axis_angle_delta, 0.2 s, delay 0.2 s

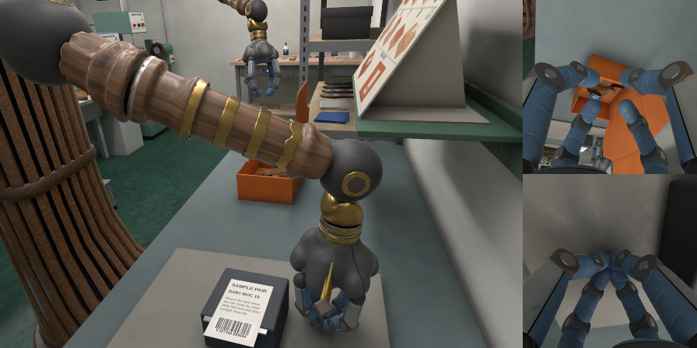R 796 -477 34, -7 2 -100, -55 84 6, 5, tips 0 -13 179, 10 -2 180, -2 12 180, -13 2 180. L 598 323 249, 10 -29 -95, 47 86 -21, 40, tips 0 30 179, 30 0 179, 0 -30 179, -30 0 179. Base. Camera 757 -877 500, -13 89 -44, 99 13 -4

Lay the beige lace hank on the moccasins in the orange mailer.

right position: 0.2 -0.1 1.7; gripper: 0.0; thumb: 0.0 0.6 -0.3; index: -1.1 0.2 -0.6; middle: 0.2 -0.8 -0.5; ring: 1.2 -0.3 -0.6
left position: 0.1 0.0 0.0; gripper: 4.0; index: 0.0 0.0 0.0; middle: 0.0 -0.1 0.0; ring: 0.0 0.0 0.0
base: 0.0 0.0 0.0
